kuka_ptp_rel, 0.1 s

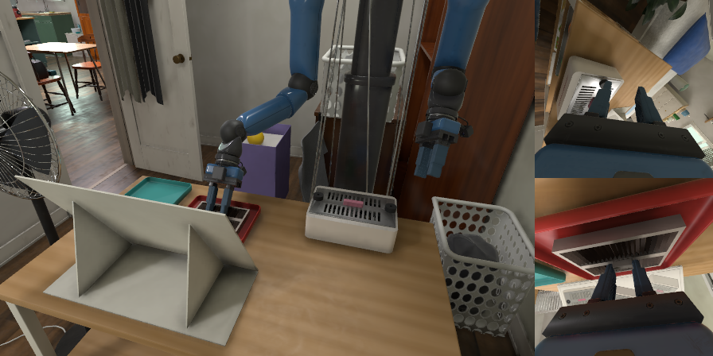R joints 27 -9 92 22 -49 -36, 482 -345 42, 64 0 -77, 0 100 0, 31. L joints -9 -32 135 0 -67 -60, 361 168 180, 58 -10 -81, 78 38 51, 43. Torso joints 769. Base. Camera 1150 4 562, -83 -25 -49, -29 96 0

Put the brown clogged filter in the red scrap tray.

R: GRIP(48.1)
